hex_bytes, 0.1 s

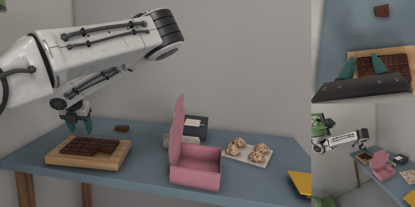R -260 325 833, 3 87 50, 100 0 -6, 52. Camera 402, 1 26 97, 100 -3 0

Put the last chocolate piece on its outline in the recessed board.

8E087B8607F18008173A8
